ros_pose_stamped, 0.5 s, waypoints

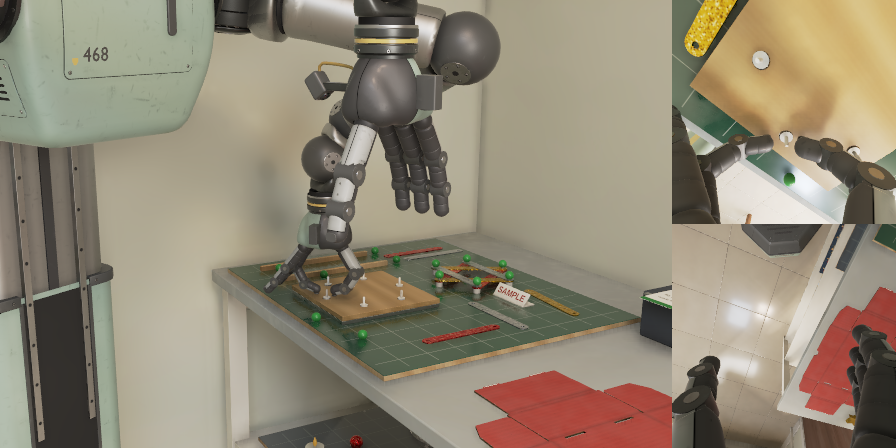R 513 -21 308, 0 0 -100, 0 100 0, 126, tips 0 -75 145, 23 74 147, 0 74 147, -23 74 147. L 121 406 32, 0 1 -100, 97 25 0, 18, tips 0 19 129, 23 -99 133, 0 -17 131, -23 -97 134. Base. Camera 948 -688 487, -58 78 -24, 81 59 0
right_pose: {position: {x: 0.5134, y: -0.0207, z: 0.3076}, orientation: {x: 0.000, y: -1.000, z: 0.001, w: 0.001}}
right_gripper: {position: 0.1261}
right_thumb: {thumb_x: 0.0000, thumb_y: -0.0753, thumb_z: 0.1451}
right_index: {index_x: 0.0230, index_y: 0.0736, index_z: 0.1467}
right_middle: {middle_x: 0.0000, middle_y: 0.0736, middle_z: 0.1467}
right_ring: {ring_x: -0.0230, ring_y: 0.0736, ring_z: 0.1467}
left_pose: {position: {x: 0.1207, y: 0.4058, z: 0.0315}, orientation: {x: -0.610, y: -0.792, z: -0.003, w: 0.002}}
left_gripper: {position: 0.0183}
left_thumb: {thumb_x: 0.0000, thumb_y: 0.0188, thumb_z: 0.1293}
left_index: {index_x: 0.0230, index_y: -0.0986, index_z: 0.1328}
left_middle: {middle_x: 0.0000, middle_y: -0.0172, middle_z: 0.1312}
left_ring: {ring_x: -0.0230, ring_y: -0.0972, ring_z: 0.1339}
base: {forward: 0.0000, left: 0.0000, turn_left: 0.000}

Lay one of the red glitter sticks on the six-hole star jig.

right_pose: {position: {x: 0.5133, y: -0.0209, z: 0.3076}, orientation: {x: 0.000, y: -1.000, z: 0.001, w: 0.001}}
left_pose: {position: {x: 0.1204, y: 0.4058, z: 0.0671}, orientation: {x: -0.610, y: -0.792, z: -0.003, w: 0.001}}
left_gripper: {position: 0.0195}
left_thumb: {thumb_x: 0.0000, thumb_y: 0.0190, thumb_z: 0.1294}
left_index: {index_x: 0.0230, index_y: -0.1027, index_z: 0.1298}
left_middle: {middle_x: 0.0000, middle_y: -0.0178, middle_z: 0.1312}
left_ring: {ring_x: -0.0230, ring_y: -0.1039, ring_z: 0.1276}
base: {forward: 0.0000, left: -0.0001, turn_left: 0.000}
